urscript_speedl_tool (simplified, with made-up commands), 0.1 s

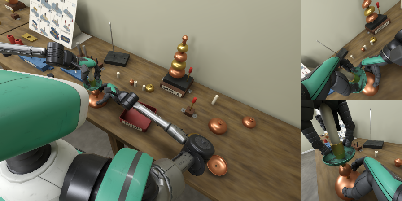R -215 682 549, -75 66 2, -8 -11 99, 58, tips 18 9 124, 23 82 125, 8 84 124, -10 41 62, -22 40 56. L -227 565 546, -1 100 -1, -50 -1 -87, 34, tips 15 -22 124, 24 -71 125, 6 -72 125, -10 -41 64, -22 -40 58. Base. Camera 717, 5 79 62, 100 -6 0

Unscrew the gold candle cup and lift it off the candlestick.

right: speedl(in_tool([0.000, 0.000, 0.000, 0.00, 0.00, 0.00]), a=5)
right: rq_move(142)
right: set_thumb([0.000, 0.000, 0.000])
right: set_index([0.000, 0.000, 0.000])
right: set_middle([0.000, -0.012, -0.001])
right: set_ring([0.001, 0.001, -0.014])
right: set_little([0.007, 0.000, -0.016])
left: speedl(in_tool([0.000, 0.000, 0.000, 0.00, -0.02, 1.65]), a=5)
left: rq_move(164)
left: set_thumb([0.000, 0.000, 0.000])
left: set_index([0.000, 0.000, 0.000])
left: set_middle([0.000, 0.000, 0.000])
left: set_ring([0.000, 0.000, 0.000])
left: set_little([0.000, 0.000, 0.000])
set_base([0.000, 0.000, 0.00])
